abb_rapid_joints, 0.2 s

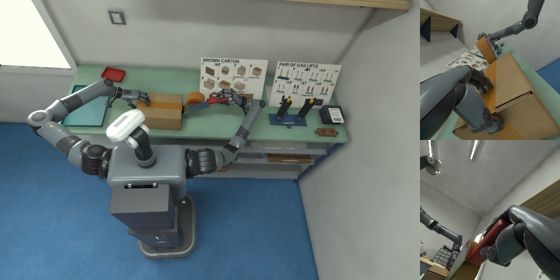R joints 24 31 32 69 137 -107 -55, 516 -331 1043, -1 98 -20, 10 19 98, 16, tips 16 27 123, 25 59 125, 6 61 125, -13 50 119. L joints 67 75 -70 102 146 -46 -70, 547 118 945, 3 -37 -93, -10 92 -37, 64, tips 17 -6 123, 27 -86 125, 6 -87 124, -16 -86 121. Torso joints 620. Base. Camera -320 -156 2044, 49 -9 -86, -5 -100 8
T_ROB_R: MoveAbsJ [24.0,31.5,32.5,69.0,137.1,-107.3,-55.5], vmax, fine, tool0;
T_ROB_R: g_MoveTo 16.4;
T_ROB_R: Set_thumb [15.9,27.0,123.3];
T_ROB_R: Set_index [24.5,58.6,125.0];
T_ROB_R: Set_middle [5.6,61.2,125.1];
T_ROB_R: Set_ring [-12.8,49.5,119.2];
T_ROB_L: MoveAbsJ [66.9,75.1,-69.9,102.3,145.8,-45.6,-69.8], vmax, fine, tool0;
T_ROB_L: g_MoveTo 63.9;
T_ROB_L: Set_thumb [16.8,-6.0,123.1];
T_ROB_L: Set_index [27.1,-86.0,124.5];
T_ROB_L: Set_middle [5.6,-86.9,124.4];
T_ROB_L: Set_ring [-16.1,-86.1,120.9];
Set_torso [620.4];
Set_base [0.0,0.0,0.0];

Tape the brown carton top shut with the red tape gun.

T_ROB_R: MoveAbsJ [23.1,30.5,31.4,72.8,136.3,-105.0,-55.0], vmax, fine, tool0;
T_ROB_R: g_MoveTo 1.1;
T_ROB_R: Set_thumb [21.4,58.8,112.4];
T_ROB_R: Set_index [22.7,32.2,111.6];
T_ROB_R: Set_middle [5.6,51.7,120.0];
T_ROB_R: Set_ring [-12.9,49.5,119.2];
T_ROB_L: MoveAbsJ [67.1,74.8,-70.5,102.2,145.2,-45.7,-69.2], vmax, fine, tool0;
T_ROB_L: g_MoveTo 49.0;
T_ROB_L: Set_thumb [17.8,-15.1,123.1];
T_ROB_L: Set_index [26.6,-85.2,124.5];
T_ROB_L: Set_middle [5.6,-79.6,124.4];
T_ROB_L: Set_ring [-15.6,-85.9,120.8];
